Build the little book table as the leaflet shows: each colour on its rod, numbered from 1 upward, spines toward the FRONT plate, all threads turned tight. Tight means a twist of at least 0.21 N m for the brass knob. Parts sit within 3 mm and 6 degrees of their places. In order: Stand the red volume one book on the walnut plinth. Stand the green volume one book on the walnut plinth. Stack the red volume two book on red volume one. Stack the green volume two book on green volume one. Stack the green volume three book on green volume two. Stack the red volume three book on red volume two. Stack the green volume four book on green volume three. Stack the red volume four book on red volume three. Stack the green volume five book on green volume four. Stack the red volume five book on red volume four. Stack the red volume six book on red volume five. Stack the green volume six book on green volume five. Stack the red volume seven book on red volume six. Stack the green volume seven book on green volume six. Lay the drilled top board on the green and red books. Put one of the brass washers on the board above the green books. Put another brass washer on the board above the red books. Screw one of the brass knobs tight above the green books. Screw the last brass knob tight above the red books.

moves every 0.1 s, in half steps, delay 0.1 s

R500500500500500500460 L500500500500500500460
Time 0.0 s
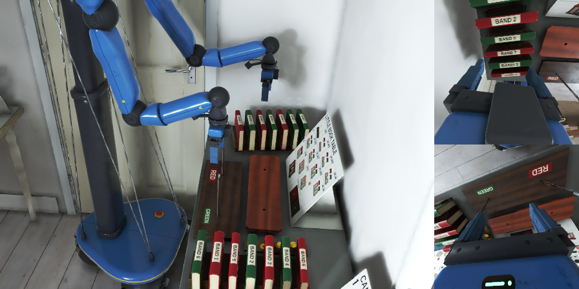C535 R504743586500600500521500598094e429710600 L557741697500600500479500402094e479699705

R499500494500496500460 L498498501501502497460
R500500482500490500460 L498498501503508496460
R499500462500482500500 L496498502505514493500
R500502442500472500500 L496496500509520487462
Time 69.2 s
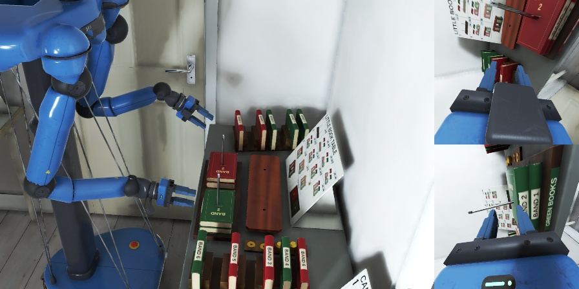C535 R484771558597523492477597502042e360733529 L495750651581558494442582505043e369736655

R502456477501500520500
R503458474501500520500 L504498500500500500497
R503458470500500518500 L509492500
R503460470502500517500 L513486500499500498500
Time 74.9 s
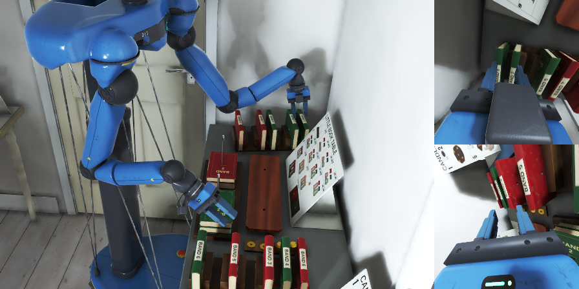C535 R515749507577558472446582520042e399736555 L598761690511599498401511497040e520723663

L521512561504492521500
L512508538504494512500
L506504517503498505500
hold
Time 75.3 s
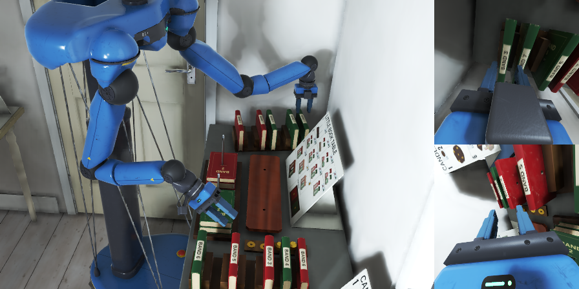C535 R515749507577558472446582520042e399736555 L601763700500600499400500493040e529714669

hold
hold
hold
hold
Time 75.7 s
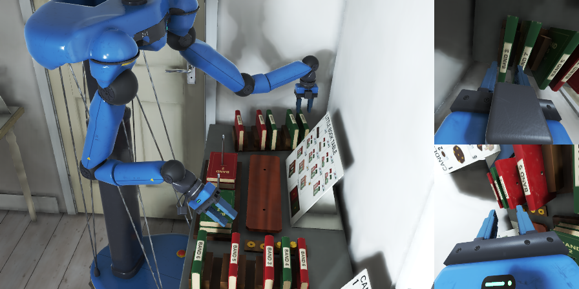C535 R515749507577558472446582520042e399736555 L602763700500600500400500493040e529714668

L502500499
hold
hold
hold
L501514497
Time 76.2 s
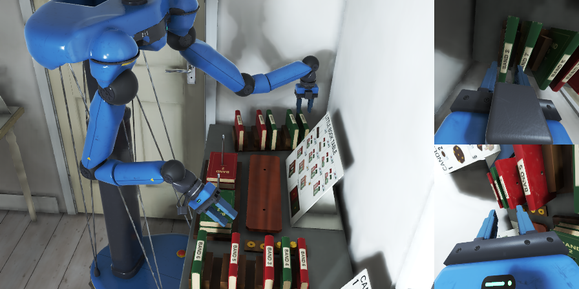C535 R515749507577558472446582520042e399736555 L602763700500600500400500493040e529714668

L503532496
L504548498
L504554498
L502546499
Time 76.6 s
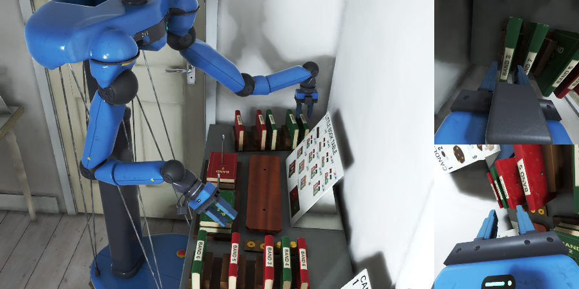C535 R515749507577558472446582520042e399736555 L602773699499600500400499493040e529714668

L500532500501500497500
L500516500
L499506498
L500500500
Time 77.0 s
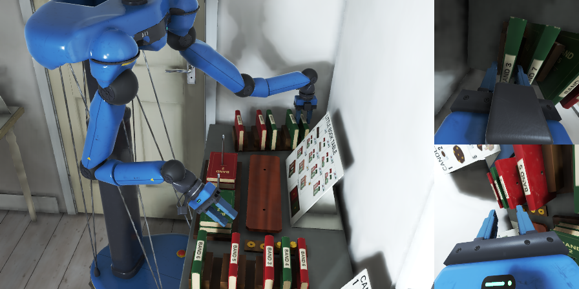C535 R515749507577558472446582520042e399736555 L603778699501600500400501493040e529715668

hold
L500500500500500500460
hold
hold
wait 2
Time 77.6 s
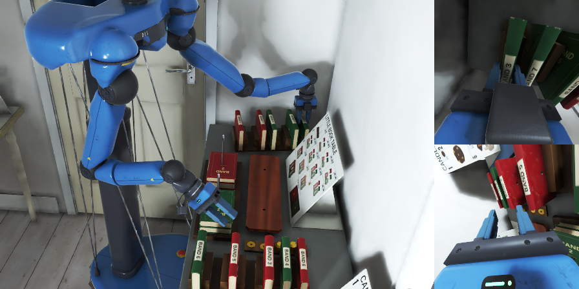C535 R515749507577558472446582520042e399736555 L603778699501600500400501493022e529715668

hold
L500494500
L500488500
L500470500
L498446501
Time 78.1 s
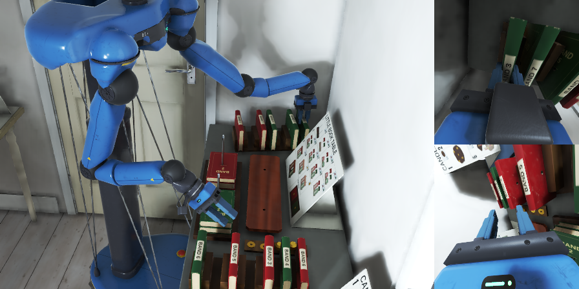C535 R515749507577558472446582520042e399736555 L603776699500600500400500493022e529715668

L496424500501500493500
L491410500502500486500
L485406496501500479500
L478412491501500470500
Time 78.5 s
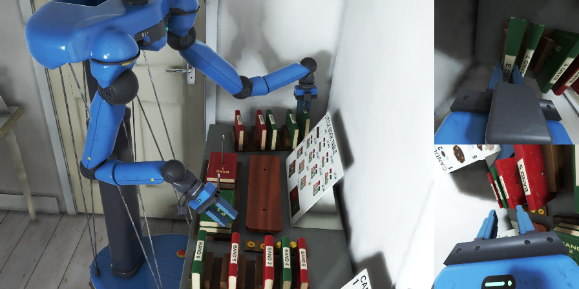C535 R515749507577558472446582520042e399736555 L601759699508600501401508493023e524719667

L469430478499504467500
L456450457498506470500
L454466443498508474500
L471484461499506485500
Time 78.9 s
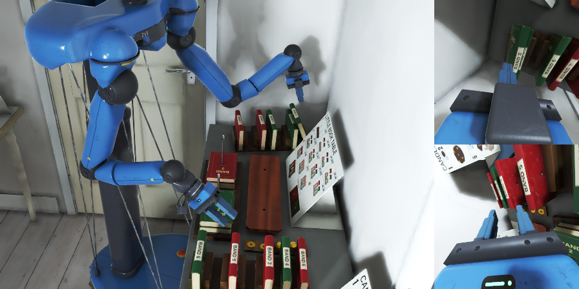C535 R515749507577558472446582520042e399736555 L593744692532595500405532496000e511730662

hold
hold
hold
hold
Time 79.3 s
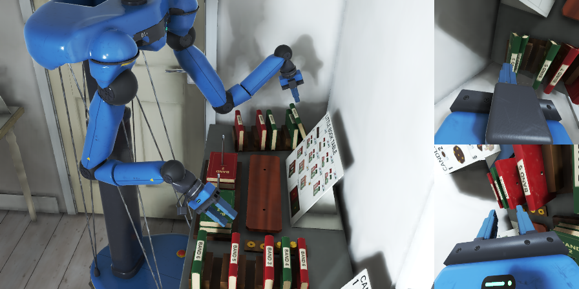C535 R515749507577558472446582520042e399736555 L591743689536593500407536498000e509731661

hold
L497504504500500500536
L496514509502498499500
L495526516502496499500
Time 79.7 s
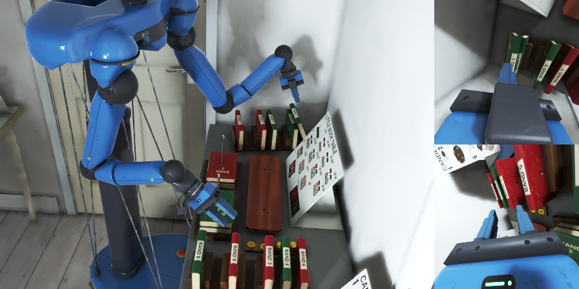C535 R515749507577558472446582520042e399736555 L591745690536593500407536497000e508731661

L493534521501496497500
L493538526501496497500
L493542526501496497500
L498540519503496496500
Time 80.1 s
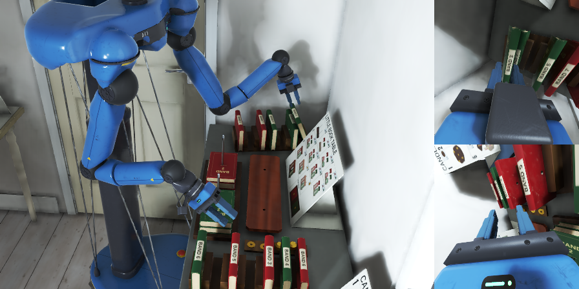C535 R515749507577558472446582520042e399736555 L590752695537593502407537495036e504733661

L504540513
L510540506
L514540502
L514536502
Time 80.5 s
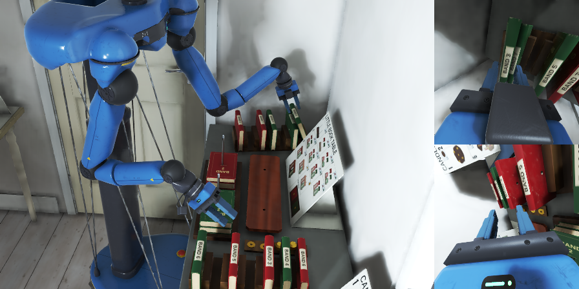C535 R515749507577558472446582520042e399736555 L591761697538592503408538494036e502734660

L513530503
L510522502
L504512500
L502506499
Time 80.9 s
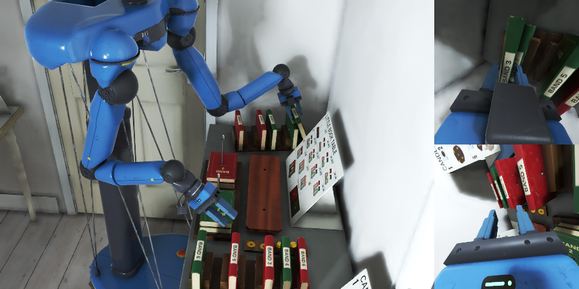C535 R515749507577558472446582520042e399736555 L594768698538592503408538494036e503734660

hold
hold
L500500500500498500464
hold
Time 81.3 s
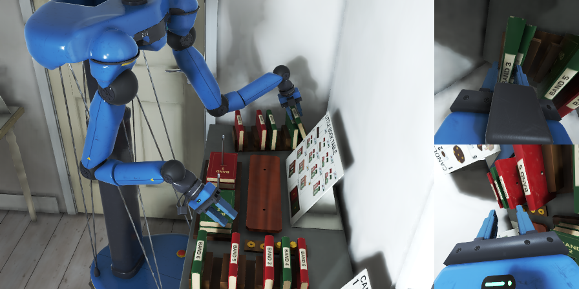C535 R515749507577558472446582520042e399736555 L594768698538592503408538493036e503734660

hold
hold
hold
hold
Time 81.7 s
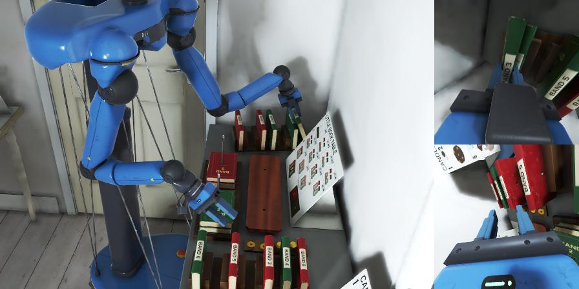C535 R515749507577558472446582520042e399736555 L594768698538592503408538493022e503734660

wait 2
L500496500
L500492500
L500484500
L500476500
L497458499
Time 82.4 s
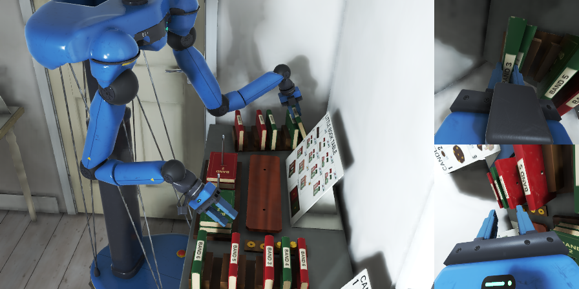C535 R515749507577558472446582520042e399736555 L594766698538593503408538493022e504734660

L497438499
L499420498
L497412495499502498500
L484420477498504492500
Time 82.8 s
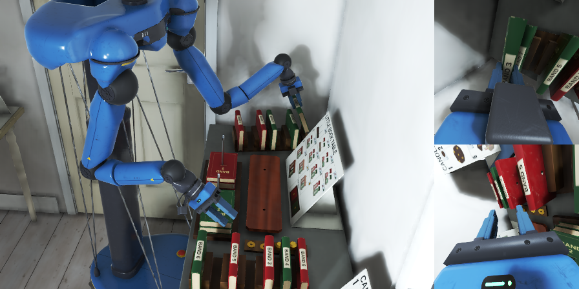C535 R515749507577558472446582520042e399736555 L593750697538592503408538494022e507731662

L467434456500508487500
L454454434497512481500
L448468414497514477500
L450474404496514475500
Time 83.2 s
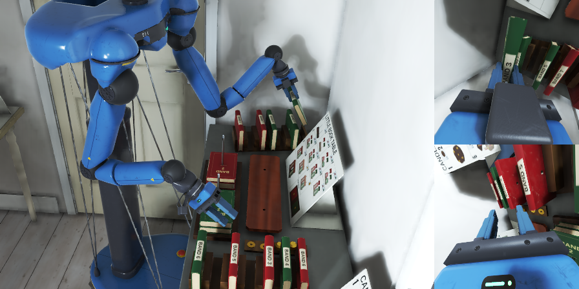C535 R515749507577558472446582520042e399736555 L583738681553585498415553501022e497737656

L455476402496514475500
L463476398496514475500
L468476395496516473500
L475476392496516473500
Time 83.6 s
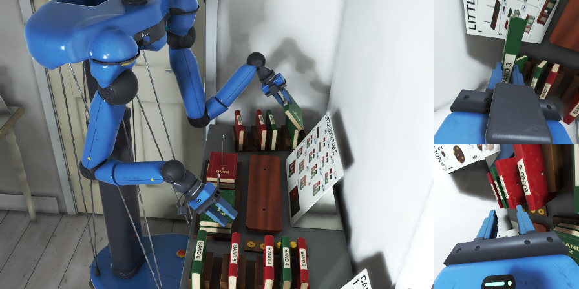C535 R515749507577558472446582520042e399736555 L576734661566575490425566507022e480742646

L482474388496514473500
L489474389496514473500
L496474388496516475500
L503474389496516475500
